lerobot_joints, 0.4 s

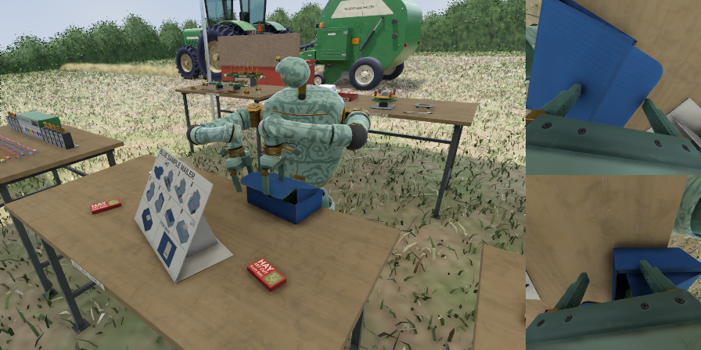R joints 96 42 -72 111 -125 108 132, 511 -128 90, 3 24 -97, -99 14 0, 91. L joints 111 9 -82 77 -131 125 107, 567 13 138, -1 0 -100, 99 -13 -1, 110. Torso joints 173. Base. Camera 1479 347 623, -84 -35 -42, -37 93 -4
{"right_j1.pos": 95.6, "right_j2.pos": 41.7, "right_j3.pos": -71.7, "right_j4.pos": 111.5, "right_j5.pos": -125.2, "right_j6.pos": 108.5, "right_j7.pos": 131.6, "right_grip.pos": 83, "left_j1.pos": 111.0, "left_j2.pos": 9.3, "left_j3.pos": -81.6, "left_j4.pos": 76.6, "left_j5.pos": -131.4, "left_j6.pos": 124.8, "left_j7.pos": 106.6, "left_grip.pos": 100, "t1.pos": 172.8, "forward.pos": 0.0, "left.pos": 0.0, "turn_left.pos": 0.0}

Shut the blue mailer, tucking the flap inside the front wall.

{"right_j1.pos": 95.4, "right_j2.pos": 41.7, "right_j3.pos": -72.0, "right_j4.pos": 111.8, "right_j5.pos": -126.2, "right_j6.pos": 108.0, "right_j7.pos": 132.1, "right_grip.pos": 82, "left_j1.pos": 109.0, "left_j2.pos": 11.4, "left_j3.pos": -80.9, "left_j4.pos": 83.3, "left_j5.pos": -132.3, "left_j6.pos": 124.3, "left_j7.pos": 111.2, "left_grip.pos": 100, "t1.pos": 172.4, "forward.pos": 0.0, "left.pos": -0.1, "turn_left.pos": 0.0}
